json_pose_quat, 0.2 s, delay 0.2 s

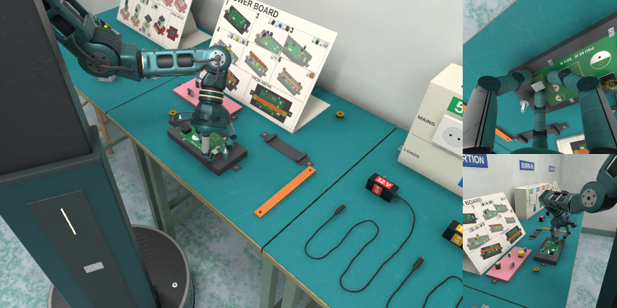R -76 -381 40, -4 -1 -100, 81 -59 -3, 29, tips 0 -23 153, 19 11 152, -21 12 152. Base. Camera -781 -198 754, 67 -22 -71, -33 -94 -2
{"arm": {"position": [-0.076, -0.381, 0.040], "rotation": [0.005, -0.891, -0.454, 0.018], "gripper": 0.029, "thumb": [0.000, -0.023, 0.153], "index": [0.019, 0.011, 0.152], "middle": [-0.021, 0.012, 0.152]}, "base": [0.000, 0.000, 0.000]}

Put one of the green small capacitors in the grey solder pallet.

{"arm": {"position": [-0.076, -0.382, 0.052], "rotation": [0.002, -0.889, -0.458, 0.020], "gripper": 0.030, "index": [0.020, 0.011, 0.152], "middle": [-0.020, 0.012, 0.152]}}
